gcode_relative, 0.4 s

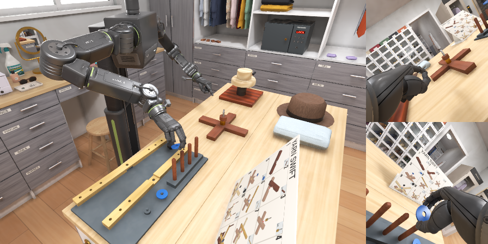R 365 -518 164, 23 -24 -94, 77 -54 33, 35, tips 13 14 105, 20 61 106, 6 61 105, -8 35 52, -18 33 47. L 417 73 76, 30 -34 -89, -77 47 -44, 0, tips 28 -66 79, 24 -92 102, 4 -33 54, -8 -32 49, -18 -32 46. Base. Camera 499 -1090 629, -16 83 -54, 98 18 -1

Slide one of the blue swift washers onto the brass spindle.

T1 G91 G1 X34.0 Y86.0 Z3.9 A1.1 B0.4 C11.5 S20.1
T1 M100 (thumb) -0.1 -2.7 0.3
T1 M100 (index) 0.4 1.1 0.3
T1 M100 (middle) 0.0 1.2 0.9
T1 M100 (ring) 0.0 -1.1 1.1
T1 M100 (little) -0.2 0.0 1.2
